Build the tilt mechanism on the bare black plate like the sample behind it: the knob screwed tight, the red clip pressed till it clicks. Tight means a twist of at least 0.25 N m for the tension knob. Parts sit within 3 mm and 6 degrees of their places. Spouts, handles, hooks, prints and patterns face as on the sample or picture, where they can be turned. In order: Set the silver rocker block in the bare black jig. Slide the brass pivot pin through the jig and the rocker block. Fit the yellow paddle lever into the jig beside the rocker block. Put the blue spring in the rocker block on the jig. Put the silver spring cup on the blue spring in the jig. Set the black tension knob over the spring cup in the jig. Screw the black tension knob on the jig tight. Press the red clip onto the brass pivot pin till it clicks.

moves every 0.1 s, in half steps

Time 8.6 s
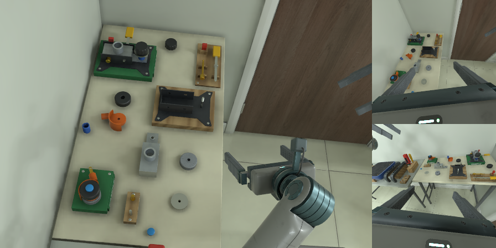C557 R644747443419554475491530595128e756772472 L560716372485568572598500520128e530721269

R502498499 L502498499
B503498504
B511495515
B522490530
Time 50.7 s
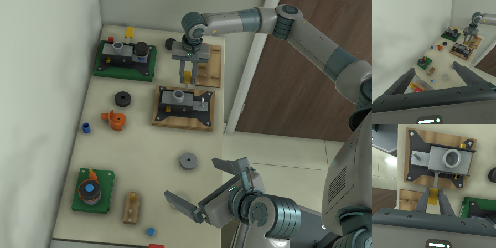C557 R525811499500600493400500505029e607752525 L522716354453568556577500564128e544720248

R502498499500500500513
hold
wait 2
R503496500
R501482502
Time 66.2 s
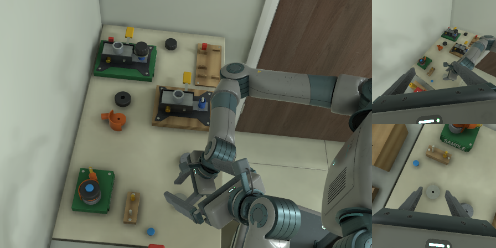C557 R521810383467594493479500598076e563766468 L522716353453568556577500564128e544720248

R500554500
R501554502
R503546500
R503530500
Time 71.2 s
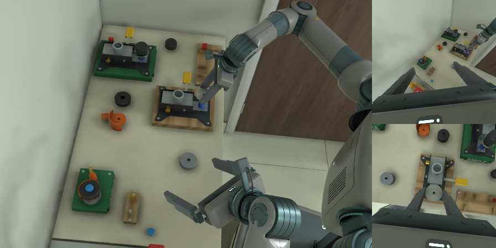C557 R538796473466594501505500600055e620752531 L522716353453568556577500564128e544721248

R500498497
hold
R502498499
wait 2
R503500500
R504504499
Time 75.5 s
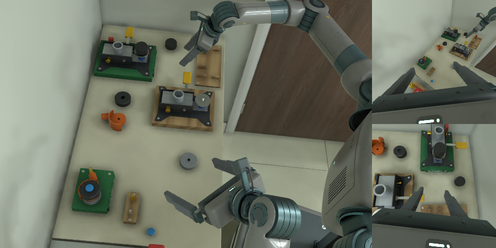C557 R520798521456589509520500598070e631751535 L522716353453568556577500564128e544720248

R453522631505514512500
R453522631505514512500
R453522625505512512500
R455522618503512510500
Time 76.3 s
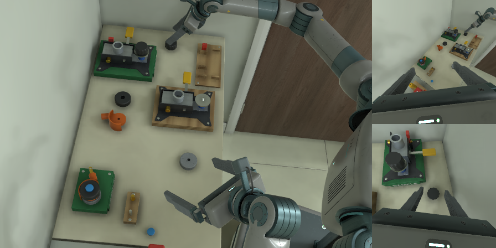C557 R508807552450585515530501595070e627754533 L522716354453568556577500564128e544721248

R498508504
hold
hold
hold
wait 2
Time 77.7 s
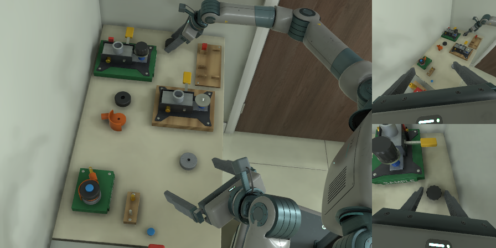C557 R507819553450585516531500595070e626760532 L522716354453568556577500564128e544721248

R502502499
hold
R502498499500500500460
R502498499500500500460
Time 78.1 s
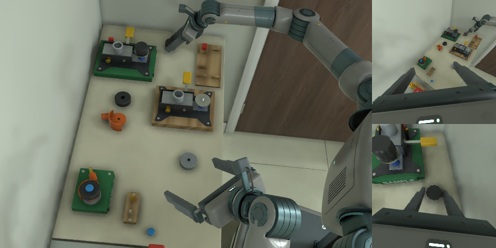C557 R508819553450585516531500595048e627760532 L522716353453568556577500564128e544721248

R502498499500500500460
R502498499500500500490
R502498499500500500490
R502498499500500500490
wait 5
R502484499
R502468499
R502440499
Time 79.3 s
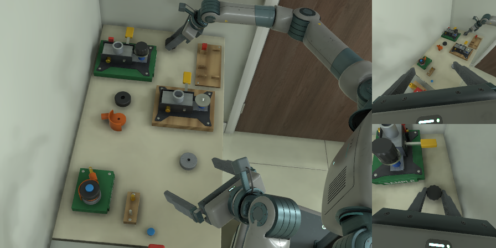C557 R507817553450585516531500595048e626759532 L522716354453568556577500564128e544721248

R505416493500498500500
R513402471500494500500
R522400445500490500500
R535420414500484500500
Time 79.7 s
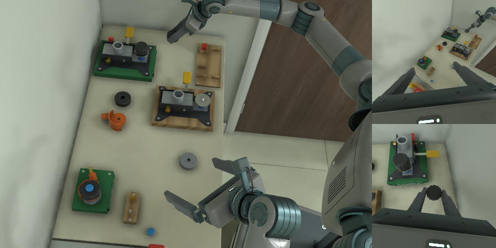C557 R509802547449585515528500596048e628754534 L522716354453568556577500564128e544721248

R542444392499480498500e536474515
R548466377499476498500
R551476371499474498500
R552480368499474498500
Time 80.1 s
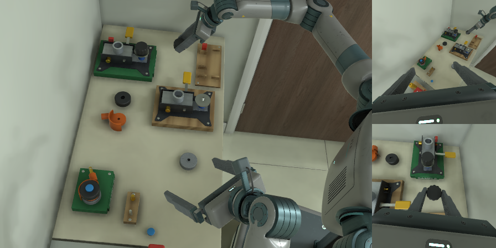C557 R517796528448585509515499599048e635751536 L522716353453568556577500564128e544721248

R553482367499474498500
R553482367499474498500
R553482367499474498500
R553482367497474497500
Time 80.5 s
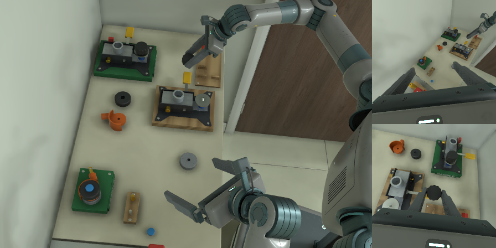C557 R525793507447585501501499600048e638750537 L522716353453568556577500564128e544721248

R553484367499476498500
R553486367499476498500
R553490367497476500500
R548496377498476501500e485502497
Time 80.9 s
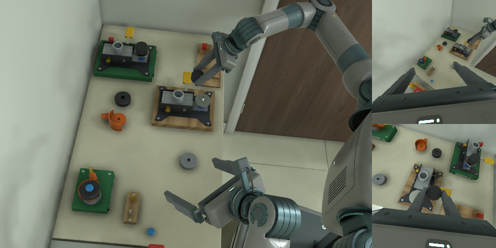C557 R533791486448585494488500599048e638750537 L522716353453568556577500564128e544721248

R544502390498478501500
R531512422498484501500
R520518452
R510520478
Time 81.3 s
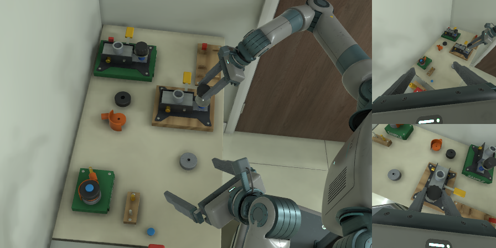C557 R538793474448585489480500598048e635751536 L522716353453568556577500564128e544721248

R505514491
R503506497500498500500
R502502499
hold
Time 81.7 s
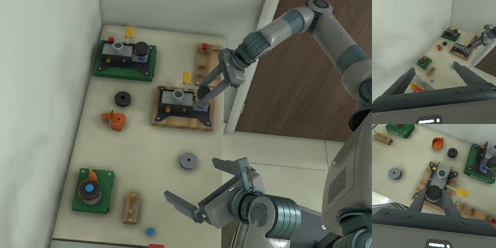C557 R538795473448585489479500598048e636752536 L522716353453568556577500564128e544721248

R502498499
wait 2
R502500499
R503504500
R503508500
R503510500
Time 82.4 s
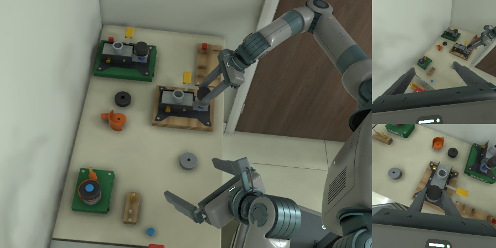C557 R538795473448585489479500598048e636752536 L522716353453568556577500564128e544721248

R503510500
R503510500
R503510500
R502510499
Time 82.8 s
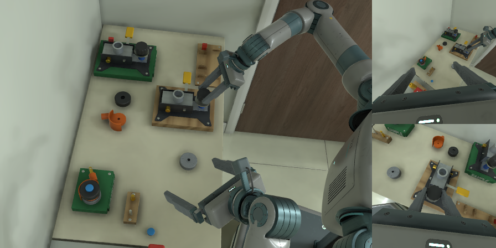C557 R538797473448585489479500598048e636753536 L522716353453568556577500564128e544721248

R502512499
R502510499
R502508499
hold
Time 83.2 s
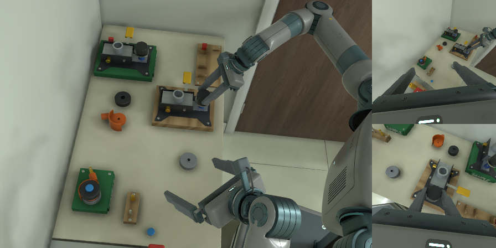C557 R538799473448585489479500598048e636754536 L522716353453568556577500564128e544721248

hold
hold
R502504499500516500500
R502504499500532500500
R503504500500544500500
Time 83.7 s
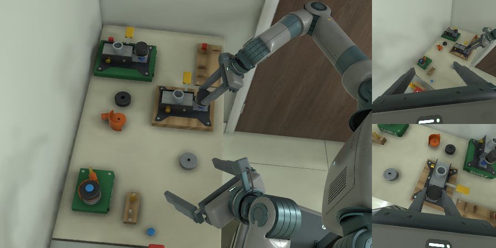C557 R538799473447585494489500599048e635755536 L522716353453568556577500564128e544721248

R503504500500548500500
R503504500500548500500
R503504500500548500500
R503504500500548500500e441514476
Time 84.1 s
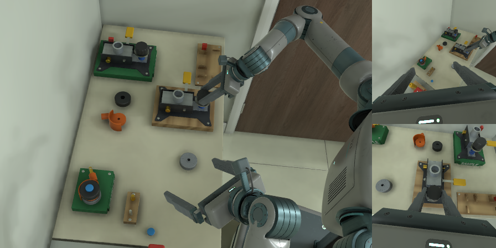C557 R538799474447585508516500599048e628757533 L522716353453568556577500564128e544721248

R503504500500546500500
R502504499500532500500
R502504499500518500500
hold
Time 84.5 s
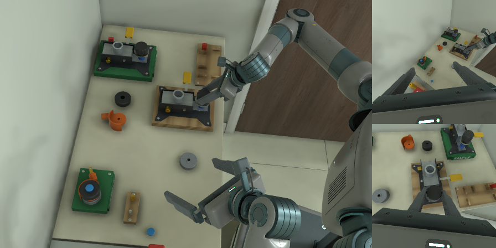C557 R538799474450585517532500595048e621759530 L522716353453568556577500564128e544721248

hold
hold
hold
R502498499
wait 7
R502498499500500500510
hold
hold
hold
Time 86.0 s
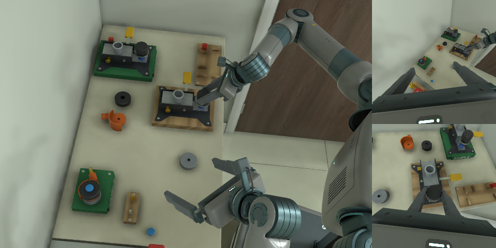C557 R538799474450585517533500594048e620759530 L522716353453568556577500564128e544721248

hold
hold
R503500500499500496500
R503502500494500484500
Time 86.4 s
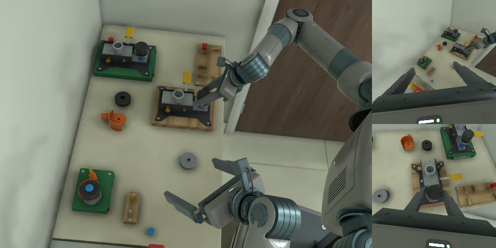C557 R538799474451585517533500594058e620759530 L522716353453568556577500564128e544721248

R503504500490500469500
R504502499487500459500
R504498499486500455500
R506496498484500453500
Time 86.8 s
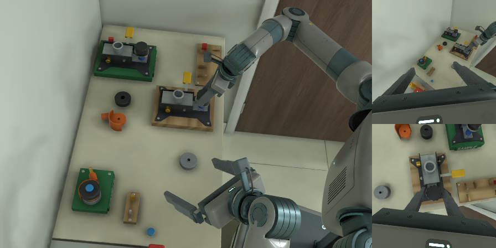C557 R539800474471595511533499594058e615756528 L522716353453568556577500564128e544721248

R506496498483500454500e455468483
R506496498483500454500e455458483
R506494498485500458500e455452483
R504494499488500471500
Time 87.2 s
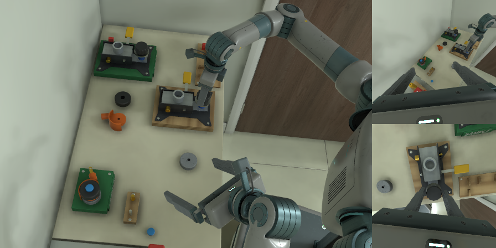C557 R539799473496600502533500595058e607750525 L522716353453568556577500564128e544720248

hold
hold
R503498500
hold
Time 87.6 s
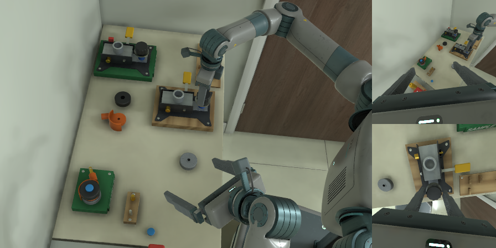C557 R539799473500600500533500594058e605748525 L522716353453568556577500564128e544721248

hold
R502498499500474500500
R502498499500434500500
R503498500500396500500
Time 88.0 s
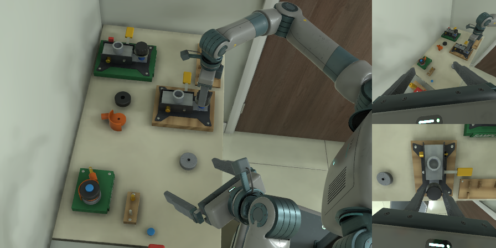C557 R539799473500600500513500599058e605748524 L522716353453568556577500564128e544721248

R503498500500376500500
R503498500500368500500
R503498500500366500500
R502500499500366500500e497488500
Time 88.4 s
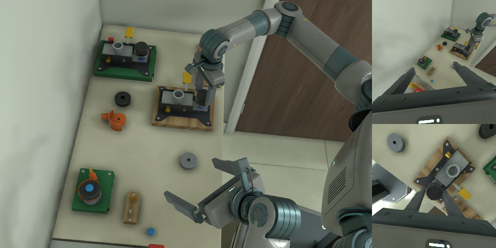C557 R539799473500600500443500582058e605748524 L522716353453568556577500564128e544721248

R502500499500364500500
R500498500500364500500
R501498502500364500500
R501498502500366500500
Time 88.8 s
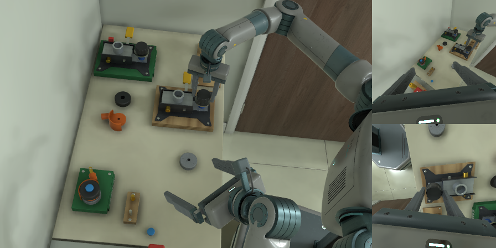C557 R539799473500600500402500520058e605746525 L522716353453568556577500564128e544721248

R503498500500366500500
R503498500500366500500
R503498500500364500500
R503498500500364500500
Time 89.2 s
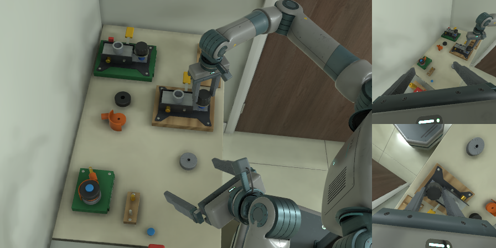C557 R539799473500600500415500447058e605746525 L522716353453568556577500564128e544721248

R503498500500364500500
R502498499500366500500
R502498499500366500500
R502498499500366500500
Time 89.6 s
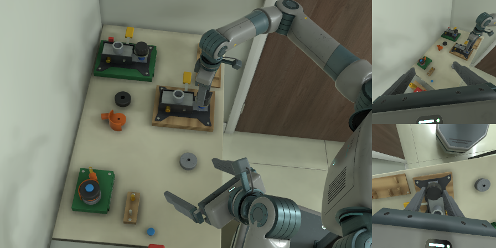C557 R539799473500600500475500403058e605745525 L522716353453568556577500564128e544721248

R503498500500364500500
R501498502500382500500e501494502
R501498502500410500500
R501498502500436500500
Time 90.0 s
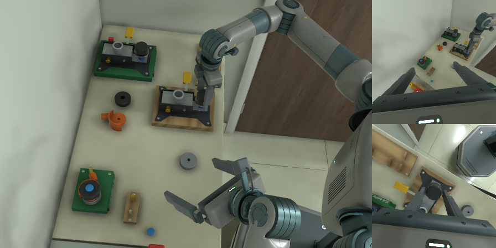C557 R539799473500600500536500407058e605745525 L522716353453568556577500564128e544720248

R502500499500452500500
R502498499500458500500e498476501
R502498499500464500500e502442506
hold
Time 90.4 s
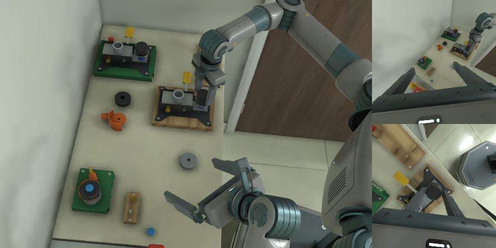C557 R539799473500600500557500418058e606741525 L522716353453568556577500564128e544721248

hold
hold
hold
hold
R503498500501500502500
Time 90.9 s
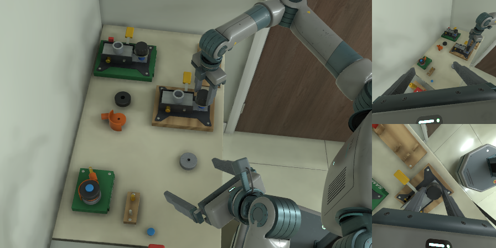C557 R539799473500600500559500420058e606737526 L522716353453568556577500564128e544721248

R503498500501500502460
R503498500501500502460
R503500500498500501460
R503500500498500501490
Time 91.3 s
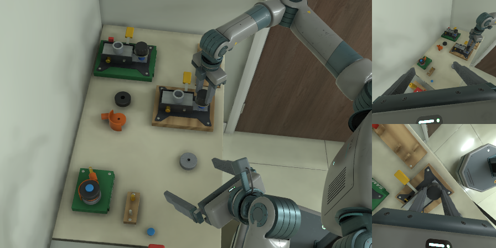C557 R539799473500600500559500420046e606737526 L522716353453568556577500564128e544721248

R503500500500508500490
R503500500500546500490
R503500500498590501500e500496500
R503500500498624501500
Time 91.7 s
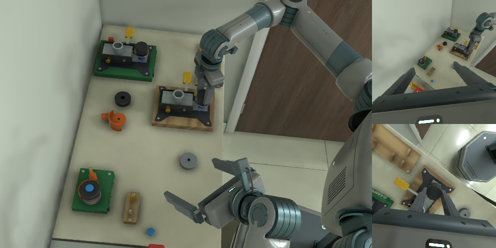C557 R539799473500600501533501406046e606737526 L522716353453568556577500564128e544721248

R503500500498640501500
R503500500498646501500
R503500500498648501500
R503500500498648501500
